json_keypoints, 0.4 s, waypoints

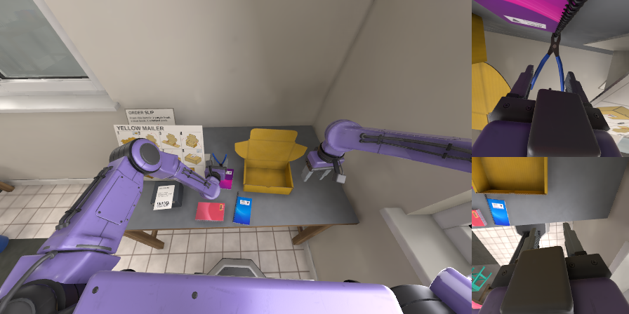R 442 -268 253, 0 1 -100, 16 -99 0, 50. L 628 110 80, 96 -9 -26, 9 100 0, 65. Base. Camera 125 3 754, 62 2 -79, 4 -100 0
{"right": {"points": [441.5, -268.3, 373.3, 436.0, -233.2, 253.5, 447.6, -302.2, 253.2]}, "left": {"points": [512.7, 120.3, 111.7, 631.8, 152.5, 79.9, 624.2, 67.4, 79.9]}, "base": [0.0, 0.0, 0.000]}

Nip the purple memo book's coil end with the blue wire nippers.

{"right": {"points": [441.7, -268.2, 373.5, 436.2, -233.1, 253.7, 447.7, -302.1, 253.3]}, "left": {"points": [512.7, 120.3, 111.5, 631.5, 149.6, 79.8, 624.5, 70.5, 79.7]}}
